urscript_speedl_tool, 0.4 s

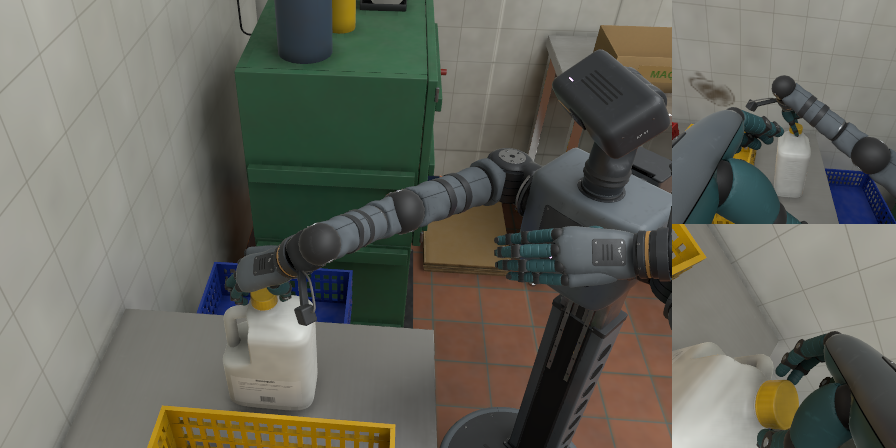R -132 805 751, 0 91 41, -100 -1 2, 54, tips 15 12 125, 24 81 125, 6 81 126, -10 40 65, -22 40 58. L 281 601 655, -35 66 66, 94 26 24, 96, tips 15 12 123, 21 -106 124, 4 -106 125, -13 -107 122, -28 -104 102. Camera 1073, 0 65 76, 100 1 0

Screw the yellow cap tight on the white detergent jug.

speedl(in_tool([-0.003, -0.005, 0.003, -0.33, 0.00, -0.74]), a=5) # right
rq_move(111) # right
set_thumb([0.000, 0.000, 0.000]) # right
set_index([0.000, 0.000, 0.000]) # right
set_middle([0.000, 0.000, 0.000]) # right
set_ring([0.000, 0.000, 0.000]) # right
set_little([0.001, -0.001, 0.003]) # right
speedl(in_tool([-0.001, 0.000, -0.001, 0.00, 0.00, 0.00]), a=5) # left
rq_move(0) # left
set_thumb([0.000, 0.000, 0.000]) # left
set_index([0.000, 0.000, 0.000]) # left
set_middle([0.000, 0.000, 0.000]) # left
set_ring([0.000, 0.000, 0.000]) # left
set_little([0.000, 0.000, 0.000]) # left
